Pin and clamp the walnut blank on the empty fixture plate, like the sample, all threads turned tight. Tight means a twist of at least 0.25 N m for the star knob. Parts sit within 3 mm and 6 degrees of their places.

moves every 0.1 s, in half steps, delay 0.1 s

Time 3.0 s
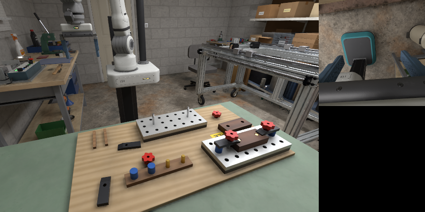C528 R416534432500600500405500470110e437432511

hold
B503500500
B512500500
B523500500
B533500500
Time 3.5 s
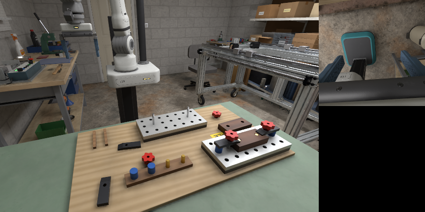C528 R416534431500600500405500470110e438432509

B540500500
B544500500
B543500499
B538500499
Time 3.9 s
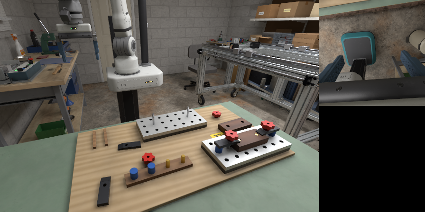C528 R422534413500600500405500470110e442432495

B529500499
B519500499
hold
hold
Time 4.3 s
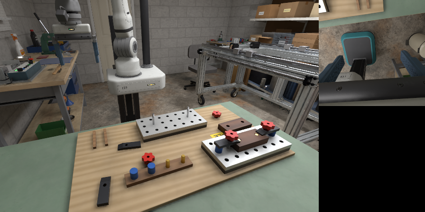C528 R425534403500600500405500470110e446432483

hold
R523500482500510500460 B500500500
R550500458500520500460
R574500437500530500460
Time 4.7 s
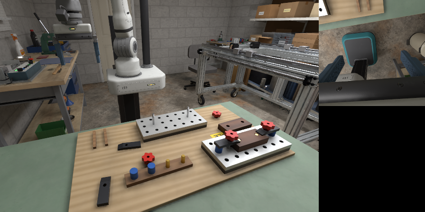C528 R428534401500600500403500474108e446432481

R583500429500534500460
R590500424500538500460
R592500423500538500460
R592500423499538498460
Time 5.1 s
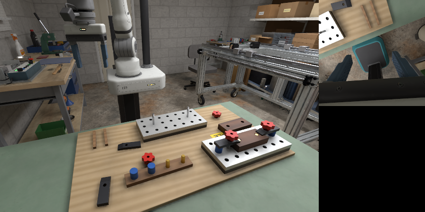C528 R443534388500600500400500495077e448434471

R590500424499538498460
R590502424499538498500
R592502423500538500500
R592500423500538500500
